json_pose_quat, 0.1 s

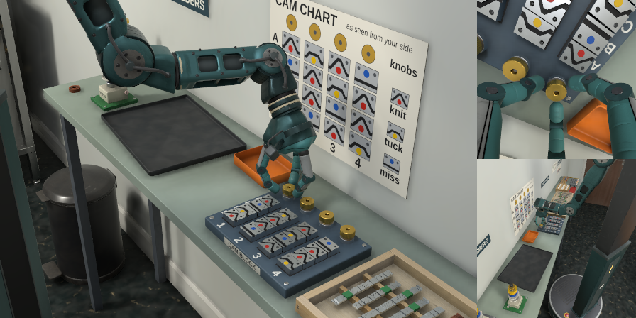R 478 91 53, 1 0 -100, -64 77 0, 34, tips 0 -25 152, 22 13 152, -22 13 152. Base. Camera 462 -976 729, -7 86 -50, 100 7 -1
{"arm": {"position": [0.478, 0.091, 0.053], "rotation": [0.006, -0.339, 0.941, 0.000], "gripper": 0.034, "thumb": [0.000, -0.025, 0.152], "index": [0.022, 0.013, 0.152], "middle": [-0.022, 0.013, 0.152]}, "base": [0.000, 0.000, 0.000]}

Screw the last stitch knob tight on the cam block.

{"arm": {"position": [0.478, 0.091, 0.051], "rotation": [0.003, -0.482, 0.876, -0.002], "gripper": 0.035, "thumb": [0.000, -0.026, 0.152], "index": [0.022, 0.013, 0.153], "middle": [-0.022, 0.012, 0.153]}}
